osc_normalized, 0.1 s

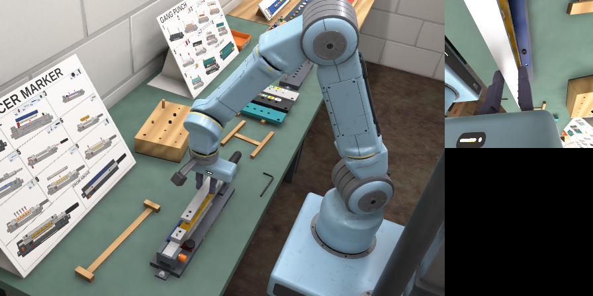R 413 124 958, 0 -1 -100, 100 4 0, 23. Base. Camera 85 862 1717, 28 -73 -62, -90 -42 9

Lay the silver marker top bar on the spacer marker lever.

[-0.001, 0.070, -0.017, 0.003, -0.005, -0.007, 1.00, 0.000, 0.000, 0.000]
